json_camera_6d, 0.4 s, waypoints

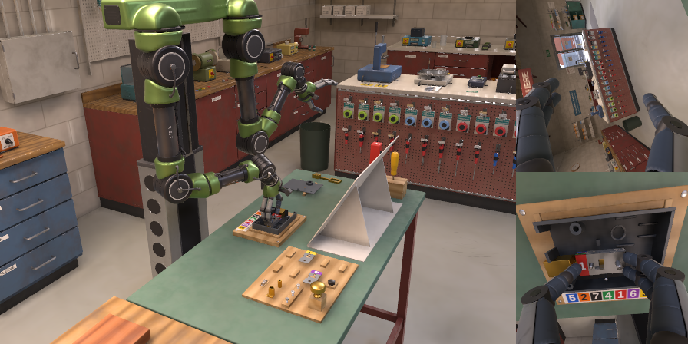R 57 165 1832, 3 93 38, -50 34 -79, 59, tips 0 -39 146, 12 37 147, -12 37 147. L 304 -333 2103, 83 10 54, -35 85 39, 120, tips 0 69 145, 12 -68 147, -12 -68 147. Base. Camera 1760, -3 -93 -38
{"right": {"position": [0.057, 0.165, 1.832], "rotation": [0.863, 0.166, -0.476, -0.504, 0.338, -0.795], "gripper": 0.059, "thumb": [0.000, -0.039, 0.146], "index": [0.012, 0.037, 0.147], "middle": [-0.012, 0.037, 0.147]}, "left": {"position": [0.304, -0.333, 2.103], "rotation": [0.426, 0.518, -0.742, -0.354, 0.850, 0.391], "gripper": 0.120, "thumb": [0.000, 0.069, 0.145], "index": [0.012, -0.068, 0.147], "middle": [-0.012, -0.068, 0.147]}, "base": [0.000, 0.000, 0.000]}

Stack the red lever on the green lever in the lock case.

{"right": {"position": [0.057, 0.149, 1.825], "rotation": [0.863, 0.166, -0.477, -0.504, 0.338, -0.795], "gripper": 0.061, "thumb": [0.000, -0.039, 0.146], "index": [0.012, 0.038, 0.147], "middle": [-0.012, 0.038, 0.147]}, "left": {"position": [0.304, -0.333, 2.103], "rotation": [0.426, 0.519, -0.742, -0.353, 0.850, 0.391], "gripper": 0.120, "thumb": [0.000, 0.069, 0.145], "index": [0.012, -0.068, 0.147], "middle": [-0.012, -0.068, 0.147]}, "base": [0.000, 0.000, 0.000]}
